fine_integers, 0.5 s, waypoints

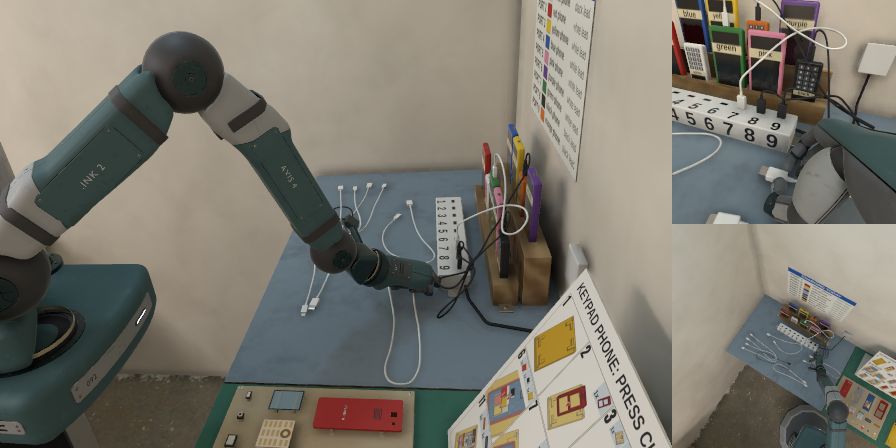R 552 370 5, 3 56 -83, 100 -5 0, 4, tips 19 33 106, 18 59 108, 7 44 70. Base. Camera 601 -485 606, -19 87 -46, 98 16 -11
55157,37022,532,-19358,-18359,-5979,357,1864,3282,10631,1822,5873,10784,671,4405,6963,0,0,0

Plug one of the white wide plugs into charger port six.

55099,37000,3721,-19341,-18362,-5978,0,1855,4054,10201,1976,4971,10338,673,4408,6484,1,0,-7
